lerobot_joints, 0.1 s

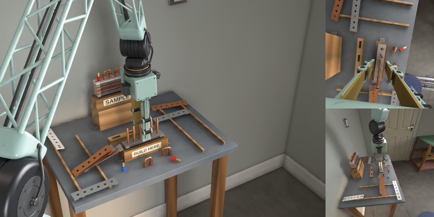R joints 45 51 107 -4 22 -131, 554 -541 893, -2 -2 -100, -100 1 2, 44. Torso joints 245. Base. Camera -597 18 1795, 74 -41 -53, -49 -87 -1
{"j1.pos": 45.2, "j2.pos": 50.8, "j3.pos": 106.9, "j4.pos": -4.4, "j5.pos": 22.3, "j6.pos": -130.8, "grip.pos": 25, "t1.pos": 245.0, "forward.pos": 0.0, "left.pos": 0.0, "turn_left.pos": 0.0}

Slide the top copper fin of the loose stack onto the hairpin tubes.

{"j1.pos": 41.6, "j2.pos": 48.9, "j3.pos": 109.4, "j4.pos": -15.6, "j5.pos": 22.9, "j6.pos": -116.8, "grip.pos": 25, "t1.pos": 245.1, "forward.pos": -0.2, "left.pos": -0.1, "turn_left.pos": 0.0}
